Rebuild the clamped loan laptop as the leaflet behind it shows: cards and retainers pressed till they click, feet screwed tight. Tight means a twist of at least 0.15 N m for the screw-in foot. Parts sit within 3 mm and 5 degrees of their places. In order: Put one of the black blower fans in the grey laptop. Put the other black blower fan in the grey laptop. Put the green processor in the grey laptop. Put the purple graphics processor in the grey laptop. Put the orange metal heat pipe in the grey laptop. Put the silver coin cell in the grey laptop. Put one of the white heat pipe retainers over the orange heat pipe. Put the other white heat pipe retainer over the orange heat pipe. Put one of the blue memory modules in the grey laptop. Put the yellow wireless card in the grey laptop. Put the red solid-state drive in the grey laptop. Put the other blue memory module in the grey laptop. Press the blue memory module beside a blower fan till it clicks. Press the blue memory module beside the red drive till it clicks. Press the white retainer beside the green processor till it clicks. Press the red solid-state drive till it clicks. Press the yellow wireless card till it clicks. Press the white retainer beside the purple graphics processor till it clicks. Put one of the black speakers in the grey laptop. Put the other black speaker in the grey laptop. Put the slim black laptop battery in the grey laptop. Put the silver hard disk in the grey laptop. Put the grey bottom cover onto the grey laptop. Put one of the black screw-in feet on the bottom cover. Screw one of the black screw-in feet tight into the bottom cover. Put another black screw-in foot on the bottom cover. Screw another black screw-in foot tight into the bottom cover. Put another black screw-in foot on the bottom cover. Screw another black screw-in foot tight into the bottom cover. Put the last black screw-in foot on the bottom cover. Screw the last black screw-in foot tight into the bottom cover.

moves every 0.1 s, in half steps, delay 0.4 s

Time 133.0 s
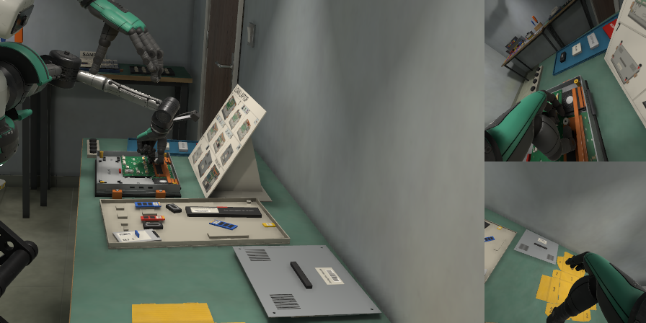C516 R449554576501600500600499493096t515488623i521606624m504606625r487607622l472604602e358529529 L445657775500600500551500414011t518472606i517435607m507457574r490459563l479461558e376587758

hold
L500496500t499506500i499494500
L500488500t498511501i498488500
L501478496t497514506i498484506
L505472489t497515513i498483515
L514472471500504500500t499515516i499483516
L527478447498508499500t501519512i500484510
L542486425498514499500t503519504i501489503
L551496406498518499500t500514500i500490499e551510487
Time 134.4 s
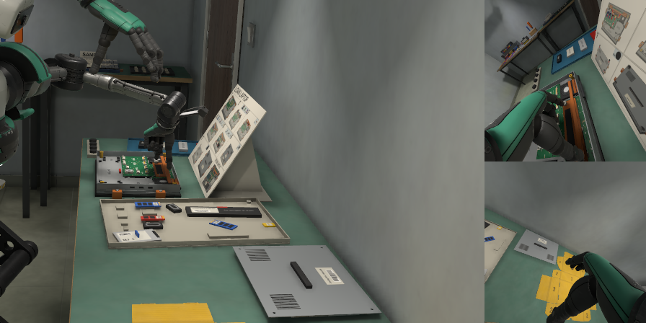C516 R449554576501600500600499493096t515488623i521606624m504606625r487607622l472604602e358529529 L453651759501600499543499410067t517509624i515398625m507457574r490460566l478461559e383589757

L561498386494530498500e571514454
L565498387494528498500e571510447
L568500390496526499500e572510437
L577500397496526499500e570508428
L587500406496526499500e568504421
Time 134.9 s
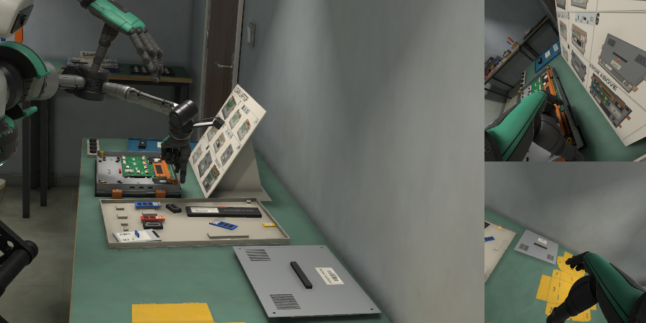C516 R450554576501600500600499493096t515488623i521606624m504606625r487607622l472604602e358528529 L469650729501600496519496402070t515512623i515396624m507457574r490460566l478461559e401594748

L599500436496522499500e560500421
L608500477496518499500e550494425
L605500511497514497500
L591502532499506498500
L568506538
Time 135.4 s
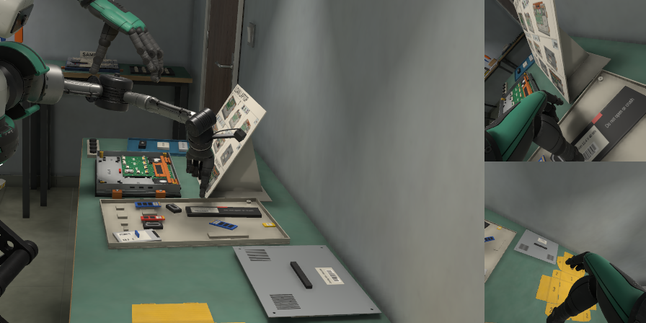C516 R449554576501600500600499493096t515488623i521606624m504606625r487607622l472604602e358528529 L487650702500600492497492400070t515512623i515396624m507457574r490460566l478461559e420596730

L547508532
L529508521
L513508512
L505506505
hold
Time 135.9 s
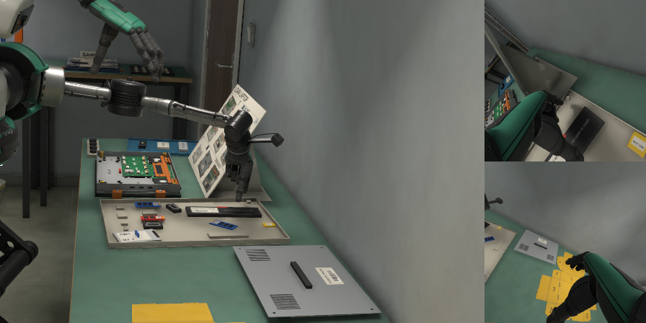C516 R450554576501600500600499493096t515488623i521606624m504606625r487607622l472604602e358529529 L512651700497599490485489402071t515512623i515396624m507457574r490460566l478461559e431595710

L499500502
hold
hold
hold
hold
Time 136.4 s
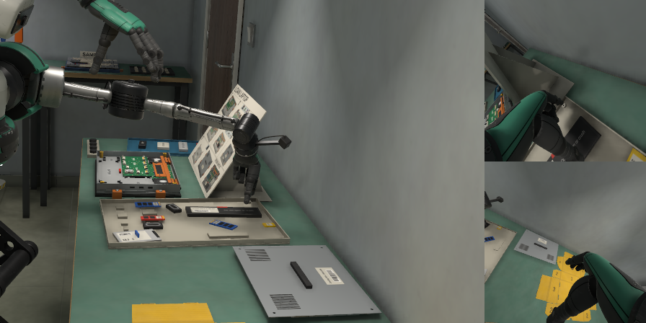C516 R449554576501600500600499493096t515488623i521606624m504606625r487607622l472604602e358529529 L518653703498599490485490402071t515512623i515396624m507457574r490460566l478461559e432595706

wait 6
L493506502
L488512505
L490520506
L495524503
L498520499
L499510498
